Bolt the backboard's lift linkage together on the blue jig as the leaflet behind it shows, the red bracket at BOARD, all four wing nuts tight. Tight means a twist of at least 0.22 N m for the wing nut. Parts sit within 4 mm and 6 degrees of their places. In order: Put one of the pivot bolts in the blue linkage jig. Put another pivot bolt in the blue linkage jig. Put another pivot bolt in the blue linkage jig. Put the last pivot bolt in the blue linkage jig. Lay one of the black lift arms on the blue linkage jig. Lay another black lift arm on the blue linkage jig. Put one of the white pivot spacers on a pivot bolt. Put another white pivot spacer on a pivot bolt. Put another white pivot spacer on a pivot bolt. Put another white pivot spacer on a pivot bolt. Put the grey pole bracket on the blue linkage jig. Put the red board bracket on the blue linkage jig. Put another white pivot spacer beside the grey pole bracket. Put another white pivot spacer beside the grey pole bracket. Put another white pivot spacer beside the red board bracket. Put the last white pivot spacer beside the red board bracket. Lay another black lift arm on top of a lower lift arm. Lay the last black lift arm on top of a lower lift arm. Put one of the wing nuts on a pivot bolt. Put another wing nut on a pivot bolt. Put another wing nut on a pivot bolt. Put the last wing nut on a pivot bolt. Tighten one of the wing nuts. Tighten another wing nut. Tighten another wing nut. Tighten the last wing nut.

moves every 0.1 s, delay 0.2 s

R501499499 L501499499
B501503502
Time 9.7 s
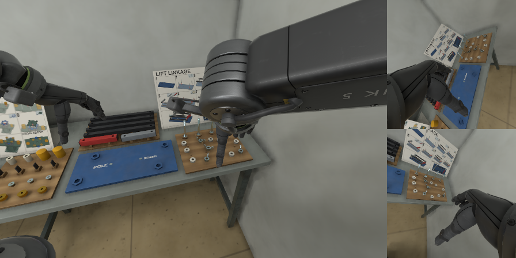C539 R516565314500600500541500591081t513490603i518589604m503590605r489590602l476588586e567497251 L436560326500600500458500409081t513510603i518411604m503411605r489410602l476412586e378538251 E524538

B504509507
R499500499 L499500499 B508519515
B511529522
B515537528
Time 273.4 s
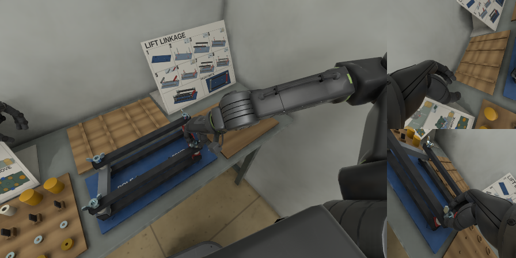C551 R500607321500600500418500557013t511526604i520550605m505552605r491536547l482535542e593543311 L391581312500600500502500400027t512481604i520441606m505440606r492466555l482467550e372536216 E480550

R501498499i500501500m500501500 L556492501500521500500t500499500i500502500m500503500r499500500
R501495500t500499500i499502500m500502500 L569505501500526500500t500494499i499503500m500503499
R501480500t500499500i500503500m500502500 L575522501500529500500t500502500i500499500m500499500e505492531
R500466503500498500500t500498500i500503500m500502500 L571534500500529500500t500501501i500499500e506496535
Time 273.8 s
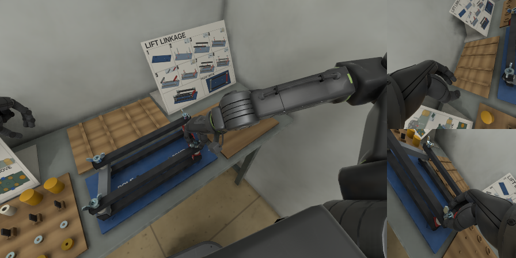C551 R500606321500600500418500557015t511524604i520551605m505553605r491536547l482535542e593543311 L397578312500600500493500400021t513477604i520444605m505443605r492466555l482467550e373535218 E480550

R499461518499490500500m500502500 L556541499500526499500e505503533
R497466534499483500500t501499500i500502500r500500501l500499501 L537542498500521499500l501500500e503509526
R495483541500480500500i500502500r500498505l500498504 L520530499501514499500
R495500536501483501500r500497505l501497504
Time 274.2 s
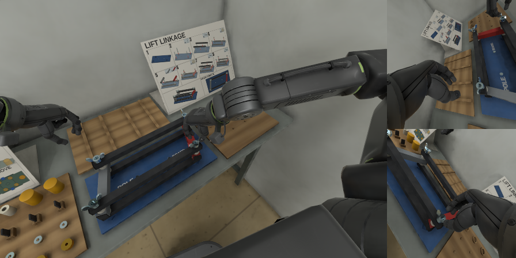C551 R500598323500600500416500554020t511523604i520555605m505556605r491536547l482535542e594539309 L423588313499600500458499409022t513478604i520444605m505443605r491466555l482467550e375533229 E480550

R497507523501489501500t501499500m501500500r500498506l501499505 L503505499
hold
Rr500501503
Rr500500502l500500501
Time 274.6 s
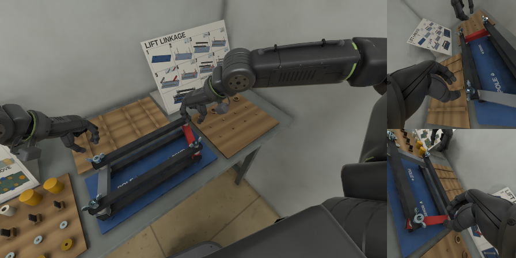C551 R499595335500600499407500536021t512523604i520556605m505556605r492534552l482532547e592538310 L428595312500600500447500415022t513478605i520443605m505443605r491466555l482467550e375535232 E480550

Rl500500502 L500500499
hold
hold
B500499501
B502492510
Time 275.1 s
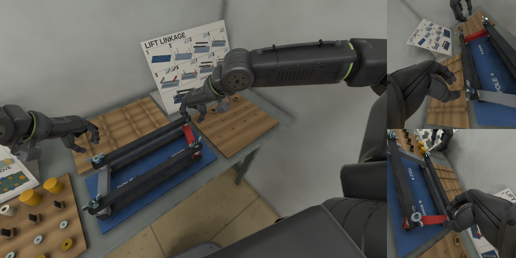C551 R499595336500600500406500535022t512522604i520556605m506556605r492534555l482533550e592538310 L428595313500600500447500415022t513478605i520443605m505443605r491466555l482467550e375535232 E480550

B505479527
B509465544
B512455555
B513451560
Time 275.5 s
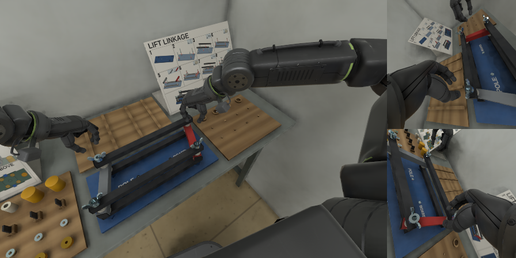C551 R499595337500600500406500535022t512522604i520557605m506556605r492534555l482533550e593538311 L428595313500600501447501415022t513478605i520443605m505443605r491466555l482467550e376535233 E480550

B512454558
B510462549
B506474533
B502489514
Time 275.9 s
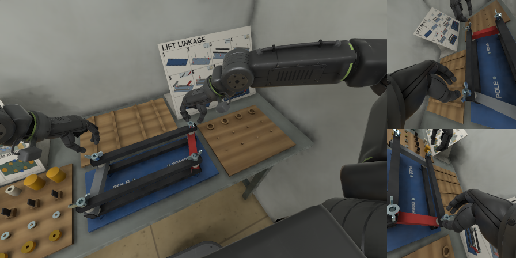C551 R498596336499600500406500535022t512522604i520557605m506556605r492534555l482533550e591538310 L427595312500600500447500415022t513478605i520443605m505443605r491466555l482467550e374535232 E480550

hold
hold
hold
hold
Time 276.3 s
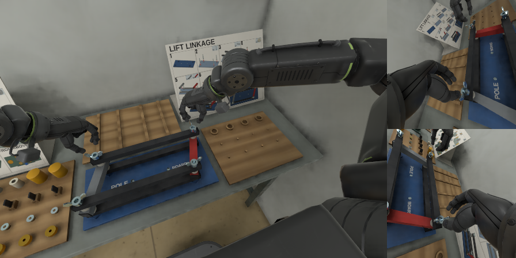C551 R498595336500600500406500535022t512522604i520557605m506556605r492534555l482533550e591538310 L427595312500600500447500415022t513478605i520443605m505443605r491466555l482467550e374535231 E480550

hold
hold
hold
hold
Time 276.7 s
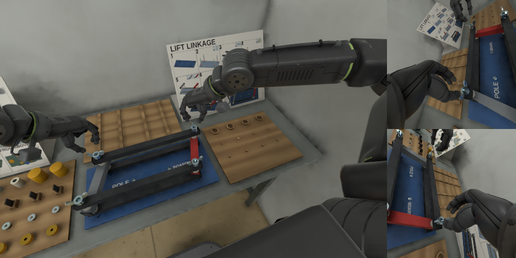C551 R499595336500600500406500535022t512522604i520557605m506556605r492534555l482533550e592538310 L428595312500600500447500415022t513478605i520443605m505443605r491466555l482467550e375535232 E480550

hold
hold
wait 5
R500507499500488500500 L500506499500492500500
R500513500500478500500 L499513498500486500500
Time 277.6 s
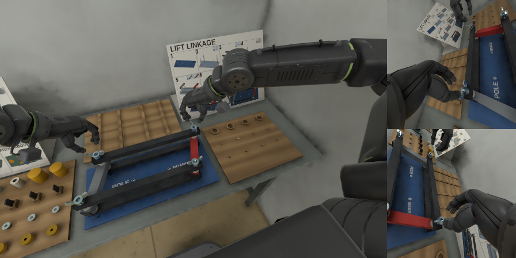C551 R499595336500600500406500535022t512522604i520557605m506556605r492534555l482533550e592538310 L428595313500600500447500415022t513478605i520443605m505443605r491466555l482467550e375535232 E480550

R500516500500479500500 L499515498500486500500
R500514500 L500513499
R501514499 L501513499
R501514498500502500500 L500514498500502500500
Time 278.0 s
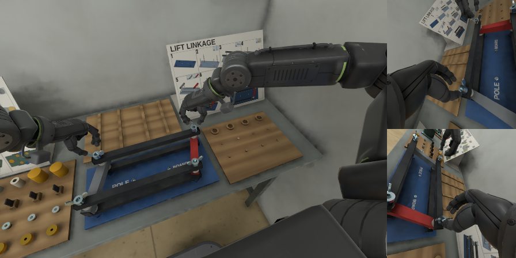C551 R499598337500600500402500521022t512522604i520557605m506556605r492534555l482533550e591541312 L428598312500600500456500410022t513478605i520443605m505443605r491466555l482467550e375535233 E480550

R500511499500520500500 L500511499500518500500
R499506499500538499500 L500506500500534500500e498518505
R498501499500554500500 L501502501500549500500e499526512
R497499500501565500500 L502500501500558500500
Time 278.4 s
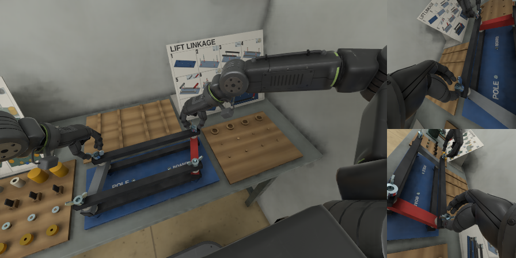C551 R499603337500600500401500517022t512522604i520557605m506556605r492534555l482533550e591542312 L428603312500600500458500409022t513478605i520443605m505443605r491466555l482467550e375537234 E480550

R497498502502572501500 L502499500501565499500
R497498503502575501500e450487525 L503499500501568498500e513518539
R498498502502575501500t501501500m499499500e431465523 L504499500501568498500
R499498502502575500500t502501500e414442514 L504499499500568498500t499500499e526501551
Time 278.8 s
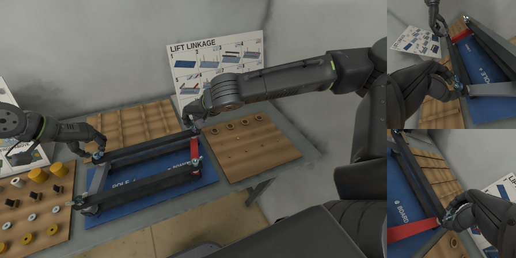C551 R498605337502600498438503578023t511521604i520557605m506557605r492534555l482533550e586541315 L428604313498600499411498454023t514478605i520443605m505443605r491466555l482467550e375546239 E480550

R501497502502575499500e405433501 L503498499500556499500t498500499i500501500e526492544
R503497503502576498500e405438489 L502498499500535500500
R503496502502563498500t502502500m500499499e424458486 Li501501500
R501496501502540498500e453478490
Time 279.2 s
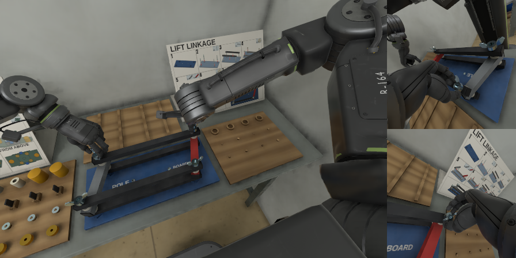C551 R498605337498600497519503598023t512521604i520557605m505557606r492534555l482533550e561526320 L429604313500600500404500528023t513479604i520443605m505443605r491466555l482467550e382547254 E480550

Lt500494499i500503499m500502499r501500499
Rt502502500 Lt501489498i499505499m500505499r501500497l500500498
R502498499 Lt501493499i499504499m500503499
Lt500497499m500501500
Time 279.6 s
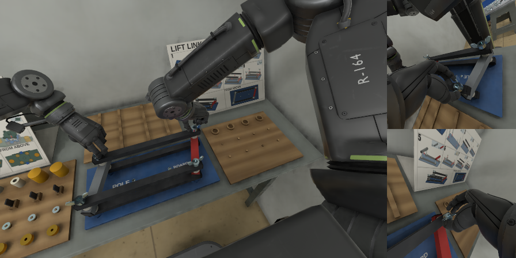C551 R498604338499600500568500573023t512521604i520557605m505557605r492534555l482533550e543516317 L429604313500600500409500541023t513478604i520443605m505443605r491466555l482467550e385546257 E480550

Lt499500500r500500498l500500498
R501499499500496500500e499497498 L501499499500496500500
R501496499500476500500t501502500e506485491 L500496499500476500500r499499498
R500493498500452500500e527484490 L499492499500452500500i500501500
